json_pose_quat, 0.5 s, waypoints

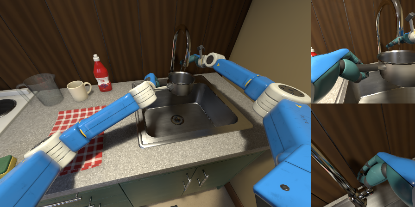R 843 -337 139, 51 74 -45, 81 -58 -3, 0, tips 16 41 122, 20 50 124, 4 58 125. L 635 -143 117, 41 -54 -73, -91 -18 -38, 0, tips 15 -41 123, 20 -49 125, 5 -47 122. Base. Head -12 41. Camera 140 -19 456, 73 -16 -66, -21 -98 0
{"right": {"position": [0.843, -0.337, 0.139], "rotation": [0.254, -0.760, -0.382, -0.460], "gripper": 0.000, "thumb": [0.016, 0.041, 0.122], "index": [0.020, 0.050, 0.124], "middle": [0.004, 0.058, 0.125]}, "left": {"position": [0.635, -0.143, 0.117], "rotation": [0.058, 0.678, -0.638, 0.359], "gripper": 0.000, "thumb": [0.015, -0.041, 0.123], "index": [0.020, -0.049, 0.125], "middle": [0.005, -0.047, 0.122]}, "base": [0.000, 0.000, 0.000], "head": [-0.209, 0.716]}

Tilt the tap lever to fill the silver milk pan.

{"right": {"position": [0.802, -0.341, 0.124], "rotation": [0.230, -0.732, -0.397, -0.503], "thumb": [0.018, 0.058, 0.115], "index": [0.020, 0.038, 0.119], "middle": [0.004, 0.046, 0.120]}, "left": {"position": [0.634, -0.143, 0.120], "rotation": [0.060, 0.677, -0.637, 0.364], "thumb": [0.023, -0.061, 0.115], "index": [0.019, -0.027, 0.114], "middle": [0.004, -0.045, 0.121]}, "head": [-0.207, 0.717]}
